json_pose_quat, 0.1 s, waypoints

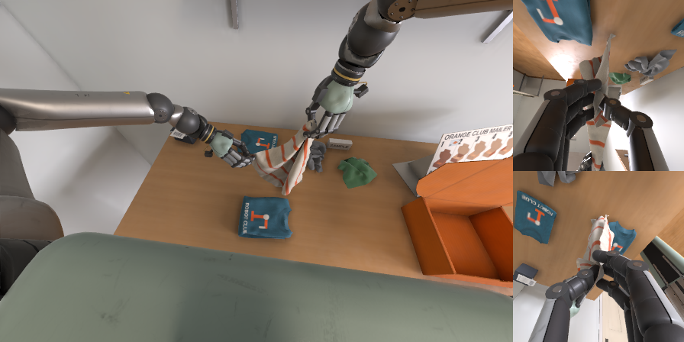R 500 -102 1221, -5 17 -98, -85 -53 -4, 0, tips 0 -4 143, 23 1 145, 0 11 148, -23 1 145. L 487 87 1072, -2 -76 -65, 100 1 -3, 0, tips 0 5 143, 23 -5 145, 0 -11 147, -23 -5 144. Base. Head 7 57. Camera 125 10 1567, 53 7 -84, 13 -99 0
{"right": {"position": [0.500, -0.102, 1.221], "rotation": [0.062, -0.871, 0.483, 0.065], "gripper": 0.000, "thumb": [0.000, -0.004, 0.143], "index": [0.023, 0.001, 0.145], "middle": [0.000, 0.011, 0.148], "ring": [-0.023, 0.001, 0.145]}, "left": {"position": [0.487, 0.087, 1.072], "rotation": [0.287, 0.634, 0.649, -0.307], "gripper": 0.000, "thumb": [0.000, 0.005, 0.143], "index": [0.023, -0.005, 0.145], "middle": [0.000, -0.011, 0.147], "ring": [-0.023, -0.005, 0.144]}, "base": [0.000, 0.000, 0.000], "head": [0.129, 0.999]}

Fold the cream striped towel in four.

{"right": {"position": [0.500, -0.108, 1.207], "rotation": [0.066, -0.835, 0.539, 0.083], "thumb": [0.000, 0.001, 0.141], "index": [0.023, 0.002, 0.145], "middle": [0.000, 0.002, 0.144], "ring": [-0.023, 0.002, 0.145]}, "left": {"position": [0.488, 0.105, 1.089], "rotation": [0.241, 0.649, 0.666, -0.278], "thumb": [0.000, 0.002, 0.141], "middle": [0.000, -0.005, 0.145], "ring": [-0.023, -0.005, 0.145]}, "base": [0.000, -0.001, 0.000], "head": [0.130, 0.998]}
